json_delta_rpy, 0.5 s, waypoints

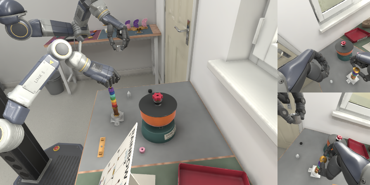R 541 43 209, 0 37 -93, 100 -1 0, 12, tips 17 27 107, 18 64 108, 6 45 63, -10 43 56, -22 41 51. L 573 166 323, 0 -26 -97, -100 0 0, 19, tips 15 -29 124, 23 -63 126, 7 -62 125, -10 -43 56, -22 -42 51. Base. Camera 769 -540 585, -15 80 -58, 99 12 -8

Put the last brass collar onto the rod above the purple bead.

{"right": {"position": {"x": -0.4, "y": 0.2, "z": -5.2}, "rotation": {"roll": 0.2, "pitch": -0.1, "yaw": 0.0}, "grip": 0.00, "thumb": {"thumb_x": 0.9, "thumb_y": 6.8, "thumb_z": -3.5}, "index": {"index_x": 1.0, "index_y": -8.0, "index_z": -3.0}, "middle": {"middle_x": 0.0, "middle_y": 0.0, "middle_z": -0.1}, "ring": {"ring_x": -0.1, "ring_y": 0.3, "ring_z": -0.2}, "little": {"little_x": 0.0, "little_y": 1.0, "little_z": 0.0}}, "left": {"position": {"x": -0.1, "y": -0.6, "z": 0.5}, "grip": 0.05, "thumb": {"thumb_x": 1.7, "thumb_y": -14.9, "thumb_z": -3.9}, "index": {"index_x": -1.8, "index_y": 10.6, "index_z": -3.2}, "middle": {"middle_x": -1.0, "middle_y": 5.0, "middle_z": -2.0}, "ring": {"ring_x": -0.1, "ring_y": -0.2, "ring_z": -0.1}, "little": {"little_x": 0.7, "little_y": 0.8, "little_z": 0.7}}, "base": {"forward": 0.1, "left": 0.0, "turn_left": 0.0}}
